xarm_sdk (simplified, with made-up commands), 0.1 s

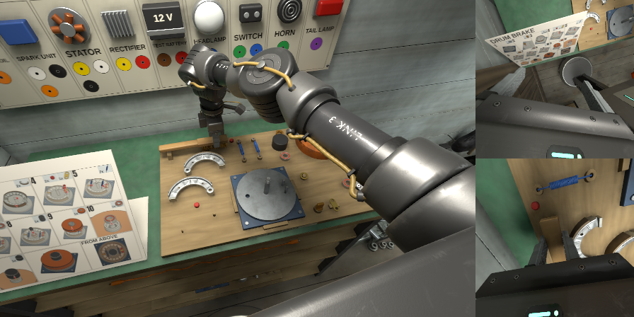R 671 -124 61, 0 0 -100, -100 9 0, 29. L 373 342 496, 16 -15 -97, -55 -83 4, 110. Base. Head -18 50. Camera 124 -24 629, 61 -20 -77, -31 -95 0
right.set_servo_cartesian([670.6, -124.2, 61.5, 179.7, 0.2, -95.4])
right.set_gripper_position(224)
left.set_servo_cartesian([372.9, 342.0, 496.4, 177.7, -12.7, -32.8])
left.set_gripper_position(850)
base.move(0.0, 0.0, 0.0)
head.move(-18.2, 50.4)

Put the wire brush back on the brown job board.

right.set_servo_cartesian([669.8, -123.8, 51.3, 179.9, 0.1, -95.1])
right.set_gripper_position(0)
left.set_servo_cartesian([372.4, 342.5, 496.3, 177.7, -12.7, -32.8])
